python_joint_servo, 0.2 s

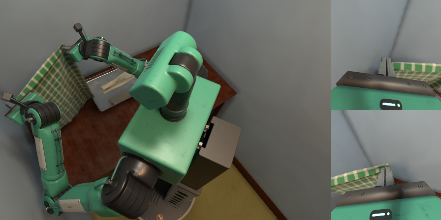R joints 41 18 -29 130 2 -99 35, 618 -161 1305, 92 -1 -40, -1 -100 0, 2. L joints 40 17 -28 130 1 -99 33, 614 156 1303, 92 -1 -40, -1 -100 0, 2. Torso joints 810. Base. Camera -5 300 1996, 13 -48 -87, -91 -41 9
right.servo_j([0.724, 0.319, -0.510, 2.264, 0.034, -1.731, 0.605])
right.gripper.move(0.002)
left.servo_j([0.702, 0.293, -0.495, 2.276, 0.022, -1.728, 0.572])
left.gripper.move(0.002)
torso.move(0.810)
base.move(0.000, 0.000, 0.000)

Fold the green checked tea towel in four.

right.servo_j([0.771, 0.309, -0.505, 2.275, 0.030, -1.747, 0.597])
right.gripper.move(0.003)
left.servo_j([0.754, 0.295, -0.495, 2.287, 0.027, -1.743, 0.574])
left.gripper.move(0.003)
torso.move(0.809)
